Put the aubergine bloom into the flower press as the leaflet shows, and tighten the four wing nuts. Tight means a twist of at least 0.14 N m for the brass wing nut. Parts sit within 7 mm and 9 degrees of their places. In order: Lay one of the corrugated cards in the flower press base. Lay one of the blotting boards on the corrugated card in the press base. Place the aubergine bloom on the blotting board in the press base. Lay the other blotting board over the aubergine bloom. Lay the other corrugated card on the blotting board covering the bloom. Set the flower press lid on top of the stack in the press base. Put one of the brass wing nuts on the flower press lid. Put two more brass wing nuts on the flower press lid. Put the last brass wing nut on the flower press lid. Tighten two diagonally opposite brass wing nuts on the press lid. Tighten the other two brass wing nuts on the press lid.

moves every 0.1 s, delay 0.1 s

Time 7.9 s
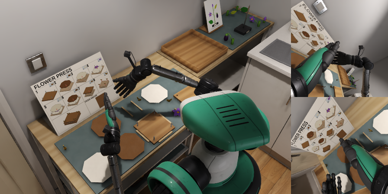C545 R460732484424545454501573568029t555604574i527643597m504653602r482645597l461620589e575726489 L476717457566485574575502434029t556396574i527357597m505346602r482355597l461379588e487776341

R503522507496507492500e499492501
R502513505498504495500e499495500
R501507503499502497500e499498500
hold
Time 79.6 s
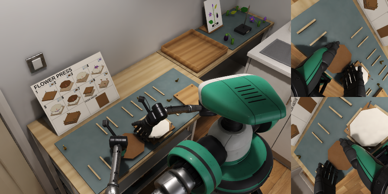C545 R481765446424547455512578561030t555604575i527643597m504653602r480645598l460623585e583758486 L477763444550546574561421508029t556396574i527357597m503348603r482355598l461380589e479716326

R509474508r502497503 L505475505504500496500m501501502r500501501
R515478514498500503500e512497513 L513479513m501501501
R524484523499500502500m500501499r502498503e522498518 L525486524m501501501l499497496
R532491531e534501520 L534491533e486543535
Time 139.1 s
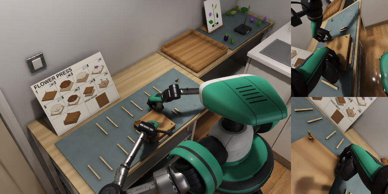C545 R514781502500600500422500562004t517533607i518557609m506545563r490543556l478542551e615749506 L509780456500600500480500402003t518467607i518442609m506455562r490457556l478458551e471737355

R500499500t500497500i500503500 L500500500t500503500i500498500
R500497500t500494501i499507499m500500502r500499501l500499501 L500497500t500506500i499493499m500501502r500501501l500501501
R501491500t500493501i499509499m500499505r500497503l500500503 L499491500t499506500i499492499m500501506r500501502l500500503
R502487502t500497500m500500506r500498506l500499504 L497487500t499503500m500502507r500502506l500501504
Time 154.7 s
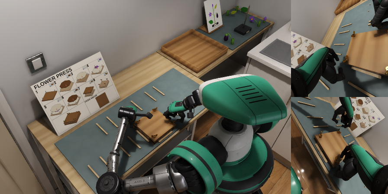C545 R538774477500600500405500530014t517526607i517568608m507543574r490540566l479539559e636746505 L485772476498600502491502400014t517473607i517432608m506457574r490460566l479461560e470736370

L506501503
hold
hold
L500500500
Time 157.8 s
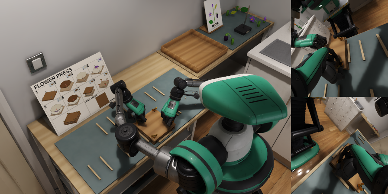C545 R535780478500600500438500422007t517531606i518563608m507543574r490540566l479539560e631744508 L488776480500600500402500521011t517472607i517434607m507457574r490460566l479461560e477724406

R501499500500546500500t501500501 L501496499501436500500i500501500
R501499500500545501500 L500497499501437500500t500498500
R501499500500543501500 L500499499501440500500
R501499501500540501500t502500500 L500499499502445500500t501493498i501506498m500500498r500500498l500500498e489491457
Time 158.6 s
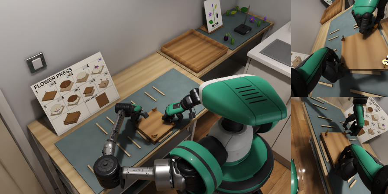C545 R536779478500600500403500525008t518531607i518563608m507543574r490540566l479539560e636749504 L487775479500600499480499402003t518466605i518439606m506457573r490460565l479461559e466721374

R501500500500537500500 L501499500501449500500t499502501i499498501
R501500500500539500500t499500500 L500498500500446500500
R501500500500542500500 L500499500500442501500
R501500500500541500500e459517488 L501500501500443501500
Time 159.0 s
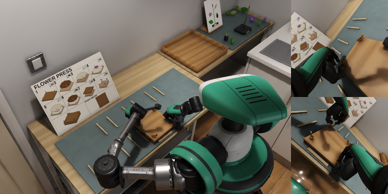C545 R536779478499600500428500570007t518532606i518563608m507543574r490540566l479539560e624758500 L487774479501600500549499413006t517468606i518437607m506457574r490460566l479461560e467723380

R500500498499531500500e464493505 L501502501500456501500
R500500498500521499500i500498500e470460527 L501505500499469501500
R501500500500515499500e474446532 L500508499499478501500
R502499501500510499500e484461520 L501505499499487500500
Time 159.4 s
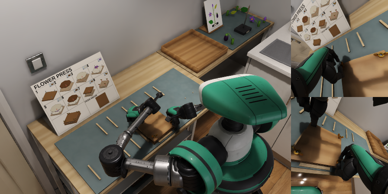C545 R536779477499600501461499592007t517531606i518562608m507543574r490540566l479539560e610747506 L488776479500600501588500453006t517469606i518437607m506457574r490460566l479461560e471726391

L501502499499495500500
L501499500
Ri499500499
R501500500
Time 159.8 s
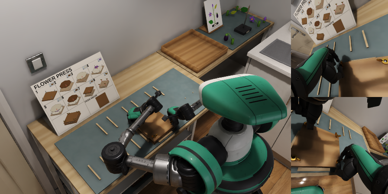C545 R536779478500600501467499595006t517531606i518562608m507543574r490540566l479539560e609743508 L488777479500600500592500461006t517469606i518437607m506457574r490460566l479461560e472727393

hold
R501499500500493500500t500497500i499504500 L500500500500507500500
R501498499500480500500 L500503500500520500500
R501495500499464500500 L500504500500536500500
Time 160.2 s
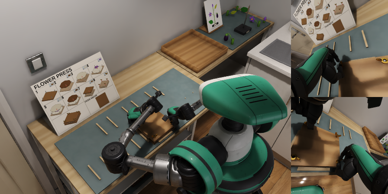C545 R536779478500600500461500592009t517530606i518564607m507543574r490540566l479539560e612742509 L488777479500600500589500455006t517469606i518437607m506457574r490460566l479461560e471727390

R500492500499449500500i500501500e552471513 L500503500500551499500
R499490500500443501500e557468509 L500501500500557499500
R499492500500444501500e550472503 L500500499501556499500e493486468
R499495500500448501500e539477500 L499500500501552499500
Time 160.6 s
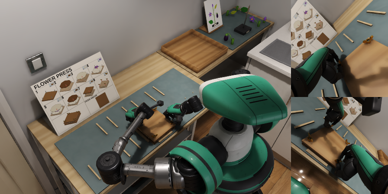C545 R536777478501600500412501547011t517529606i517566608m507543574r490540566l479539560e632731513 L488778479500600499540499408007t518469606i518437607m506457574r490460566l479461560e467723376

R499497500500451501500e525480500 L499500500501549499500i500501500
R498498501499453502500 L498500501501546499500
R498499501499454501500t500503500i500497500 L498500501501546499500
R498499501499453501500t500503499i500497499l500500499 L499500501500547499500
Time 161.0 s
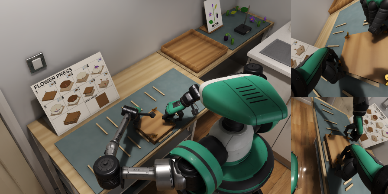C545 R536776478501600500402501482011t517529606i518566608m507543574r490540566l479539560e638725513 L487778480499600500475500403007t518469606i518437608m506457574r490460566l479461560e467722375

R498499500500452501500t500500501i500499500 L499500501500548499500
R498500500500448501500t500501499i500498499 L500500502500552499500
R498500499500443500500t501507497i501493497m500500497r500501498l501500498e460506504 L500499502499558499500e514506549
R499500499499438500500t500501500i500499500m499500500r500501500l501500500 L501499502499563499500
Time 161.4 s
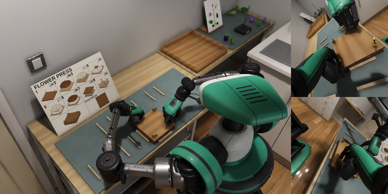C545 R535776478500600501436500423007t517531606i518563607m507543574r490540566l478539559e628727514 L487779480499600500419499441006t518469606i518437608m506457574r490460566l479461560e470726388

R499499499500436500500t501505499i501495499m500500499r500500498l500500499 L501498502499564499500
R500500498500436500500t500497502i499503502m500500502r500500501l500500501e442503496 L502499501499564498500e532493563
R500500498501437500500l500500501 L502499500499564499500
R500503498501444500500 L501498499499557500500t498500500i500501500
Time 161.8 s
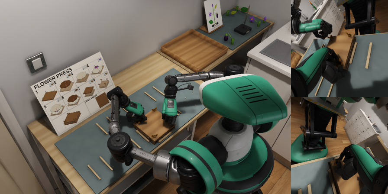C545 R535776477499600499518499402003t518534606i518560607m506543574r490540565l479539559e606728513 L488779481500600501403500525007t518469606i518436608m506457574r490460566l479461560e481724412

R500507499501454500500e462498490 L501498499498546500500t499501500i500501500
R500509499501479499500 L500497498498522500500t499504501i500498500
R500508500501508499500 L499496499499493501500t500503500i500498499
R500506501500534499500 L499495499500466501500t501502500e479502476
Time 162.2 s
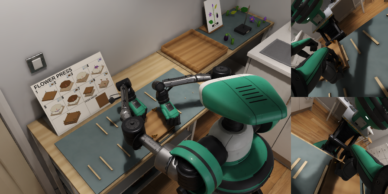C545 R535778477500600499561500421006t518532606i518562608m506543574r490541566l479539559e598728511 L488778480500600500426500568010t517471607i517435608m506457574r490460566l479461560e488722420

R500502501500551500500 L500492500501448500500e467503460
R500500501500560500500 L500491499501439500500e462504447
R502500501500564500500 L500493499500436500500e465505440
R502499501500564500500 L501496499501435499500e471505438
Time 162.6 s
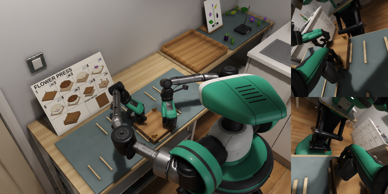C545 R534780478500600500496500400007t517531606i518563608m506543574r490541566l479539559e617729514 L487776480499600500400499504011t517472607i517434607m506457574r490460566l479461560e474723401

R503499501499564500500 L501497499501435499500t500499500e477500438
R502499500499561501500 L502498498501439499500
R502499499499556501500t502500500 L502499498501444499500t501494498i501505498m500500499r500500499l500500499
R501499499499551501500 L501498499502448500500t500498500i500502500m500499500r499500500l501500500e493488467
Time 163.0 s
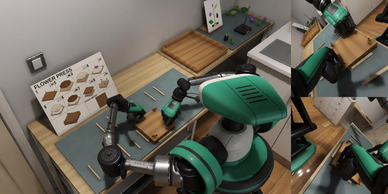C545 R535780478501600500422501438007t517531607i518563608m506543574r490541566l479539559e635726513 L487775480499600499432499427010t518471606i518434607m506457574r490460566l479461560e467722380

R501499499500549501500 L501499500502451500500t500497499i500503499r500500499
R501499499500547501500 L501499499501454500500t500491497i501508497m500500497r500500497l500499498
R501499499500547501500 L502499499501454500500t500501500i500501500m499500500r500499500l500499500e500507494
R501499500500549500500i500499500 L500498500501451500500t501496499i501505499m500500499r500500499l500500499
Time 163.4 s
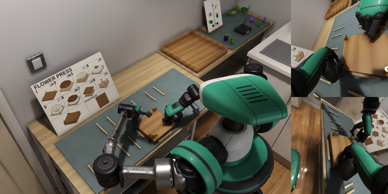C545 R536780478501600499400501500007t518531607i518563608m506543574r490541566l479539559e638728512 L487775479500600500492500400000t518464604i519441605m506456572r490460564l479460558e466720374

R500499500500553500500 L500499500500447500500t499505502i499496502m500500502r500500502l500501501
R500499500500557500500 L499499500500443500500i499497502
R501500500500559500500 L500500501500441501500
R501500500501553500500t499500500 L501504501500447501500e511509542
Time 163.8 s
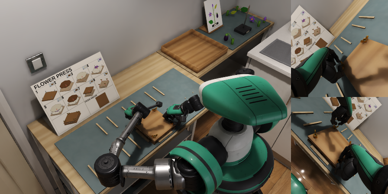C545 R536780478500600499426501567007t518531607i518563608m506543574r490541566l479539559e621738511 L487775479501600501561500421005t517468606i518438607m506457574r490460566l478461559e468725383

R501500500501542500500e455517490 L501508500499458501500t500501500
R501499500501525500500 L501507499499475501500
L501503499499489501500
hold
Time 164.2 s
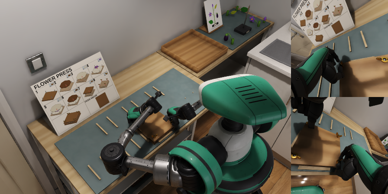C545 R536780478499600500468500595007t517531607i518563608m506543574r490541566l479539559e609743508 L487777479500600501592500460006t517469606i518438608m506457574r490460566l478461559e471727393

hold
Ri500499499
hold
R501499500500494500500t500497500i500502499 L500501500500507500500
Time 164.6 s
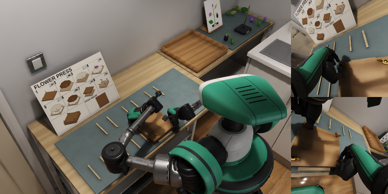C545 R536780478500600500468500595007t517531607i518563608m506543574r490541566l479539559e609743508 L487777479500600500592500461007t517469606i518438608m506457574r490460566l478461559e471727393

R501497500500481499500i500503500 L501503500499519500500
R500494500500465499500i499503500e534478512 L501505499499535499500
R500491500500450500500e550470513 L501503499499550499500
R500490500500443501500e557468508 L499501499500557499500
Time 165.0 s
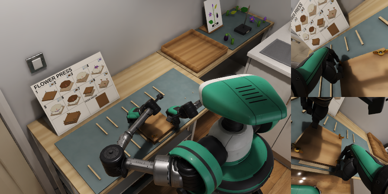C545 R536778478501600500439501579011t517528607i517566608m506543574r490541566l479539559e621735512 L488779479500600499574499433007t517469606i518437608m506457574r490460566l478461559e468725383

R500493499500444501500 L499501500501556499500
R499495500499447501500 L499500500501552498500e496487480
R499498500499451501500e526480499 L499500500501549498500
R498498501499453501500 L499499501501547499500
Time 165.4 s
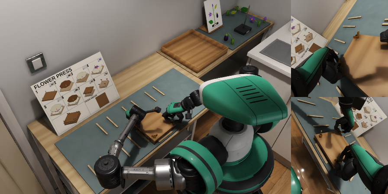C545 R536776478501600500401501515011t517528607i517566608m506543574r490541566l479539559e637726513 L488779479500600499507499400007t518469606i518437608m506457574r490460566l478461559e466721374

R498499501499454501500t500503500i500497500 L499500501501546499500t499499500
R498499500499453501500t500503499i500498499 L499500501500547499500i500501499
R498499500499453501500t501509497i502493497m500500497r500500498l500500498 L499500501500548498500
R498500500499449500500t500501499i500498499m500501500r500499500l501500500 L500499502500552498500
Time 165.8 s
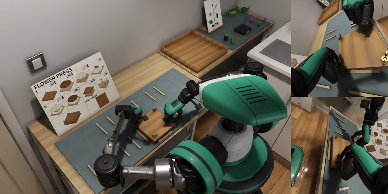C545 R536776478501600500412501452008t518531606i518564607m506543574r490541566l479539559e635724514 L487779480499600499446499416006t518468606i518437608m506457574r490460566l478461559e467724380

R499500500500443500500t501504498i501494498m500500498r500500498l500500499 L500500502500557498500
R499500498500438500500t499496501i499501501m500500501r500500501l500500501e451506502 L501500502499562499500e520502558
R499500498499436500500t500503499i500496499m500500499r500500499l500500499 L501499501499564499500
R500500498499436500500t499497502i499503502m500500502r500500501l500500501 L501498501499564499500i500500501
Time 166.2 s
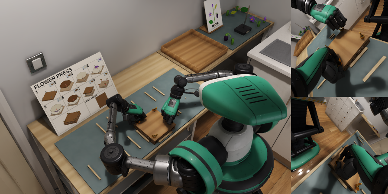C545 R535776478500600500472500404003t518533605i518560606m507543573r490540565l479539559e617727515 L487779480499600500402499480006t518468606i518437607m506457574r490460566l478461559e474725400

R500500498500437500500r500500501e443500492 L502499500499564499500t499500500e537490560
R500502498501443500500 L501498499499558499500
R500507499501453500500 L501498498499548499500
R501510499 L500498498498524500500t499504501i500499499
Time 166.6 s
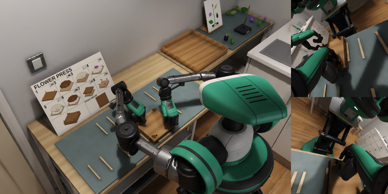C545 R535776477500600499552499414006t517532606i518562607m507543574r490540566l478539559e598728511 L488779480501600501419500559007t517468606i517436609m506457574r490460566l478461559e488722420

R500509500501505500500 L500497499499495501500t500504500
R500506501501532499500e524502507 L499495499500468501500i500498499
R500502501500550499500e541501510 L499492500500450501500i500499499e468503462
R500500501500560500500t501500500 L500491500500440500500e463503449
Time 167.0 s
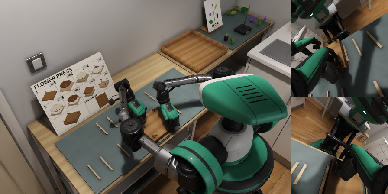C545 R535780477501600500540499408007t516531607i518562607m507543574r490540566l478539559e605729513 L488778480500600500412500547011t517472606i517434608m506457574r490460566l478461559e482723413

R501499501500564500500 L501493499500436500500e464504441
R503499501500564500500 L501495499501436500500i500501500e469504437
R503499501500564500500t502500500 L501497499501436500500e476500438
R502499500500561501500 L501498499501439500500t500498500
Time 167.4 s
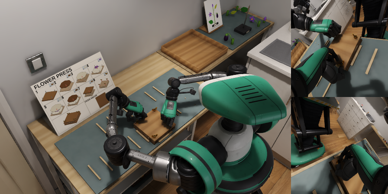C545 R535780478501600500455501410007t516531607i518562608m507543574r490540566l478539559e627727515 L487775480499600499407498463011t517472606i517434607m506457574r490460566l478461559e470724390

R501499499500555501500t502500499 L501499498501444500500t501495499i501504499m500500499r500500499
R501499499500550501500 L501498499502449500500t500498500i500502500m500500501r499500500
R501499499499548501500t502500500 L501499499502452500500t500497499i500503499m500500499r500500499e495486475
R501499499500547501500 L501499499501454500500t501491496i501508496m500500497r500500497l501499498
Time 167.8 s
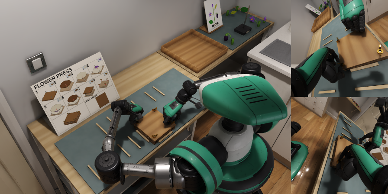C545 R535780478502600500406501465007t517531606i518563608m507543574r490540566l478539559e638725513 L487775480499600499458499409007t517469606i518437607m506457574r490460566l478461559e466720376

R501499499500546501500 L502499499501454500500t500501500i500500501m500500501r501500500l501500500e500505492
R501499500500548501500 L501499500501452500500t500497499i500504499m500499500r500500499l500500499
R501499500500550500500t501501500 L500499500500450500500t499504502i499496502m500500502r500500502l500500502
R500499500501554500500t500501500 L499499500500446501500m500500501l500500501
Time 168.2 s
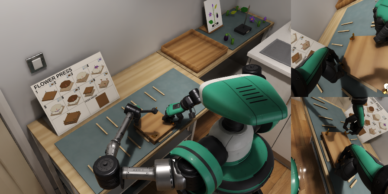C545 R536780478501600499404501529008t519531606i518563608m507543574r490540566l478539559e633730513 L487775479501600500522499402001t518465605i518441606m506456573r490460565l479461558e467722375

R500499500501559500500i500499500 L500500500500441501500
R501499500500556500500t499500500 L501502500500445502500t500502501i500499501e511509543
R501500500500546500500 L501506500500454501500
R501500500501529499500e468509493 L500508500499470501500
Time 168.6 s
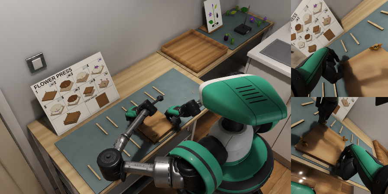C545 R536780478500600499451501587007t518531607i518563608m507543574r490540566l478539559e613741510 L487776479500600501582500443006t517468606i518437608m506457574r490460566l479461559e470725389

R501500499501513499500 L501505499499486501500
L501501499499496501500
hold
R501500500500500500500
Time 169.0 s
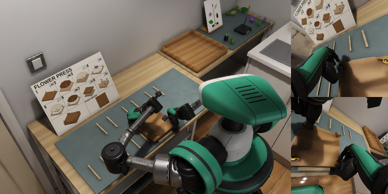C545 R536780478500600500468500595007t518531607i518563608m507543574r490540566l478539559e608741509 L488778479500600500592500460007t517469606i518437608m506457574r490460566l479461559e471727393

R501500500500497500500t500497500i500502500 L500500500500503500500
R501498500500485500500i500503499 L500502500500515499500
R501496500500471500500 L500503500499529499500
R500493500500455501500e547474512 L500503500499545499500e489491464
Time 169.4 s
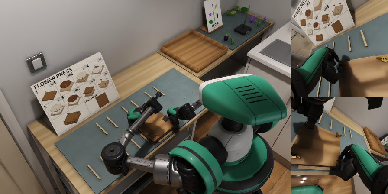C545 R536779478501600500456500590011t518529607i518565607m507543574r490540566l478539559e614739511 L487778479500600500586499449007t517469606i518437608m506457574r490460566l479461559e470727388

R500491500500444501500e557469509 L500501500500555499500
R499491501500443501500i500500501e555470505 L500500500501557499500
R499494501500446501500 L499501500501554499500e495488476
R498496500500450501500 L498500500501550499500
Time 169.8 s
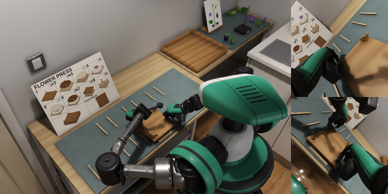C545 R536777478501600500407501538011t518528607i518566608m507543574r490540566l478539559e634728513 L488779479500600499530499405007t518469607i518437608m506457574r490460566l479461559e467722376

R499497501499452501500e518482499 L498500500501547498500
R499499500499454501500t500502500i500498500 L499500501501546498500t499499500
R498499501499454501500t500502499i500498499 L499500501500547499500
R498499500500453501500t500507497i501494497m500500498r500500498l501500499 L499500501500548499500
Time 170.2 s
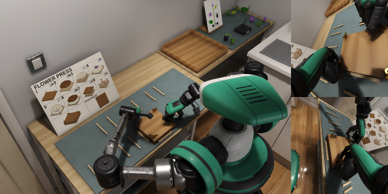C545 R536776478501600500404501473010t518529606i518565608m507543574r490540566l478539559e638723513 L488779480500600499466499406007t518469607i518437608m506457574r490460566l479461559e467722377

R498499500500450500500t500501500i500499500m499500500r499500500l501500500 L499500502500550498500
R498500500500444500500t500503499i500496499m500500499r500500499l500500499 L500500502500556498500
R498500499499439500500t500498501i500501501m500500501r500500501l500500501 L501499502500561498500e518505555
R499500499499437500500i500501501 L501499501500564498500t498500499
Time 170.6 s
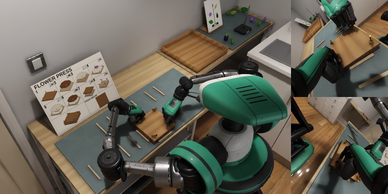C545 R535776478500600501446501416004t518533605i518561607m506543573r490540565l479539559e625726515 L487779480500600500412499453006t518468607i518437608m506457574r490460566l479461559e471726393

R500500498500437500500e443503497 L501499500500564499500
R500500498500436500500 L502499499499564499500
R500501498501439500500 L502498499499561499500i500502499e538488554
R500506498501450500500 L501498499499551499500
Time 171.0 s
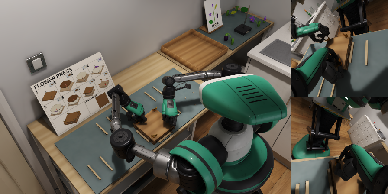C545 R535776477499600499531499405007t518531606i518563608m506543574r490540566l479539560e603727513 L488779480501600500407500538007t516468606i518436608m506457574r490460566l479461559e484723416

R501509499501468500500 L500497499499533500500t500504501i500499499
R501509500501496499500 L500497499499503501500i500498499
R500506500501524499500e517501505 L499496499500476501500t501503500
R499503501501546499500e536501510 L499494499500454501500t501500500
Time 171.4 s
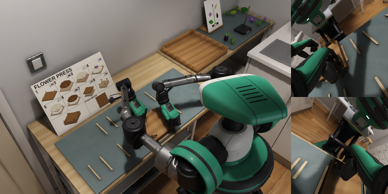C545 R535779477500600499557500418007t518531606i518563608m506543574r490540566l479539560e599728511 L488778480500600500422501563011t516472607i518435607m506457574r490460566l479461559e487722418

R500501501500558500500t500501501 L500491500500442501500e463504452
R502500501500563500500 L501492500500437500500e463503443
R503500501500564500500 L501493500501436500500e468502438
R502500501499564500500 L501497499501436500500e474501437
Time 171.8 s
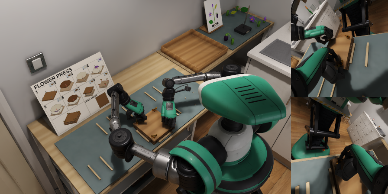C545 R535780478501600501483501402007t516531607i518563608m506543574r490540566l479539560e620727515 L487776480499600499400499491011t517472607i518434607m506457574r490460566l479461559e473724398

R502499500499562501500t502500500 L501498498501437500500t500497500i500503501
R502499500499557501500 L501499498501442499500t500497499i500502500r500500499
R502499499500552501500 L501498499502448500500t501500500i500501500r499500500
R501499499500549501500 L501499499501452500500t500499499i500503499r499500500e494484472
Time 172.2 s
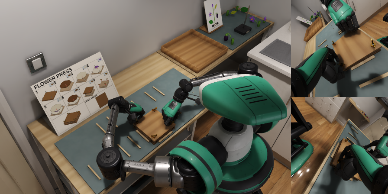C545 R535780478501600500416501446007t517531607i518563608m506543574r490540566l479539560e636724514 L487775480500600498440499420007t517469606i518436608m506457574r490460566l479461559e467722379

R501499499500547501500t502501499 L501499499501454500500t501494497i502508497m500500497r500500498l500500498
R501499500500547501500 L501499500501454500500t500499500i500502500m499500500r501500500l501500500e500503491
R501499500500548501500i499499499 L501499500501453500500i500498501m500500501l500500501
R500499500500549501500i500498499 L500499500500450501500i499496502r500500501
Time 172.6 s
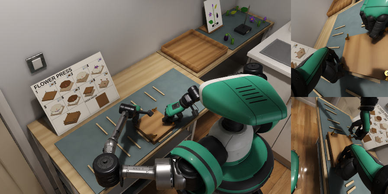C545 R536780478501600500400501508007t519531606i518564608m506543574r490540566l479539560e636727513 L487775480500600499500499400003t518467605i518440607m506457573r490460565l479461559e466721374

R500499500500552501500i500498499 L500499500500447501500
R501499500500557500500t500501500 L500499500500443501500
R501499500499557500500 L500501500500443501500
R501500500500549499500t499500500 L501506500500451501500e512510541
